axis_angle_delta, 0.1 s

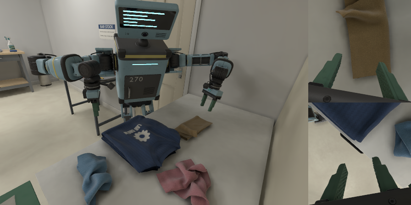R 396 -315 997, 0 1 -100, 100 -6 0, 44. L 443 306 967, -1 -20 -98, -100 -3 1, 60. Base. Camera 1076 -266 1353, -85 31 -43, 33 94 4

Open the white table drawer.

right position: 0.4 -1.7 -0.4; rotation: -0.04 0.00 -1.00 13.6
left position: 0.0 0.0 0.0
base: 0.0 0.0 0.0
